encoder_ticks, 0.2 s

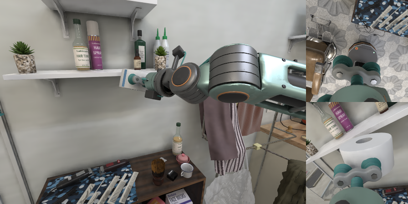R joints 156 41 71 111 46 16 -13, 558 -138 1436, 94 34 -7, 30 -90 -30, 0. L joints 156 5 4 54 -28 -103 29, 556 246 1369, 0 0 -100, 0 -100 0, 40. Torso joints 649. Camera 138 -32 1496, 90 -33 -29, -34 -94 0
3826,2511,2853,3312,2566,2229,1895,0,3819,2109,2088,2664,1725,872,2375,40,649

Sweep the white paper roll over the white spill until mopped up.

3815,2550,2843,3360,2599,2251,1989,0,3819,2109,2087,2664,1724,873,2375,40,649
